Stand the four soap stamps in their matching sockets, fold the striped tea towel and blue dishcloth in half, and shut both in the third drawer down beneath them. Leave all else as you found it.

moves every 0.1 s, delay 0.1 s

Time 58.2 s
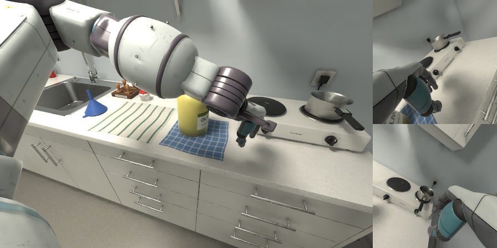C536 R628530306506599516539483590039t521528653i530588655m506588654e653524173 L551582345512599512430517431034t522470653i530415654m506415655e420500352 E534536

B478524517
B475528520
B472530522
B469533524
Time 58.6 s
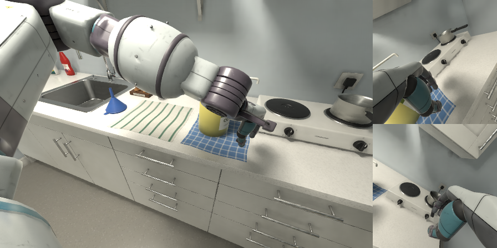C536 R628530306506599516539483590039t521528653i530588655m506588654e654524172 L551582345512599512430517431034t522470653i530415654m506415655e422500352 E534536

B467535525
B466536526
B466536526
B466536527
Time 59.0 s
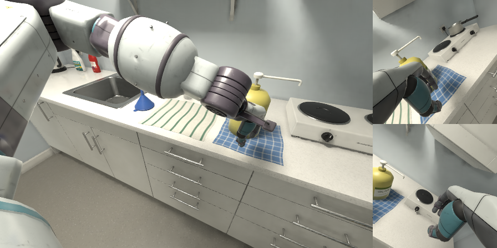C536 R628529306507599516539483590039t521528653i530588655m506588654e655524172 L552582345512598512430517431034t522470653i530415654m506415655e423500353 E534536

B466536526
B467535525
B468533524
B471531523
